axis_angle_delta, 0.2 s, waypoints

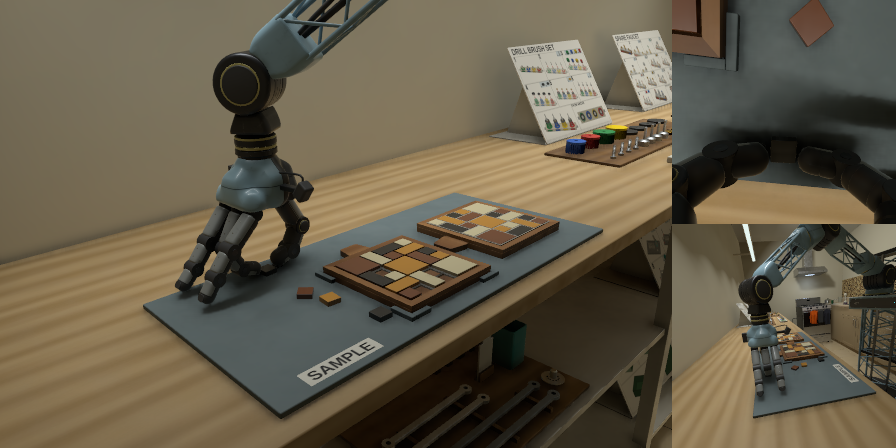R 892 128 16, 0 1 -100, 22 98 1, 23, tips 0 -25 158, 30 124 157, 0 22 160, -30 122 159. Camera 378 738 376, 50 -79 -35, -85 -52 -3

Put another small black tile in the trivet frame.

position: 0.0 0.0 0.0; rotation: 0.16 -0.98 0.09 0.1; gripper: 1.9; thumb: 0.0 0.4 0.0; index: 0.0 0.0 0.0; middle: 0.0 -0.3 0.0; ring: 0.0 0.3 -0.3
